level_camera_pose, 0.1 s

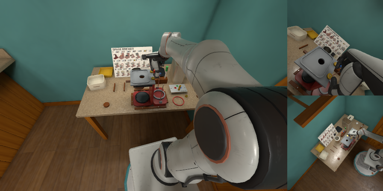R 69 461 579, 1 100 0, -20 0 98, 20, tips 23 37 154, 24 95 156, 9 62 105, -14 57 94, -30 55 85. Base. Camera 786, 0 77 64, 100 0 0
R517615395501600500480500598020t500500500i500500500m500500500r500500500l500500500 B500500500

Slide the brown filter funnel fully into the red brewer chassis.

R517614395501600500480500598020t500499500i500500499r500500499l500501500
